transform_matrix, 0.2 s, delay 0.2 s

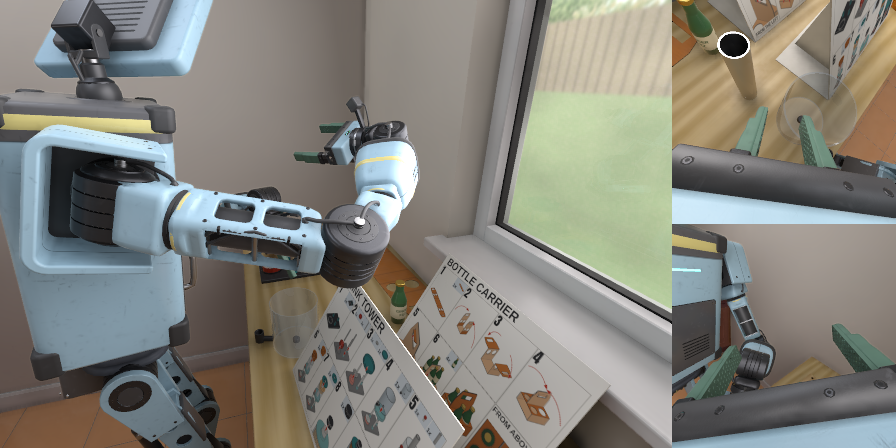R 416 -45 494, -44 89 -7, 81 43 40, 110. L 346 -77 175, 16 -62 -77, -97 -26 0, 39. Base. Camera 35 -798 641, 47 79 -40, 86 -51 -1
right matrix: -0.393 0.806 -0.442 0.416 -0.121 0.432 0.894 -0.045 0.912 0.405 -0.072 0.494; gripper: 0.110
left matrix: 0.197 -0.967 0.165 0.346 -0.745 -0.257 -0.616 -0.077 0.637 -0.002 -0.770 0.175; gripper: 0.039
base: 0.000 0.000 0.000

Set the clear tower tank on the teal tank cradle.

right matrix: -0.393 0.806 -0.442 0.416 -0.121 0.432 0.894 -0.045 0.912 0.404 -0.072 0.493
left matrix: 0.199 -0.966 0.166 0.348 -0.743 -0.259 -0.617 -0.081 0.639 -0.001 -0.770 0.170
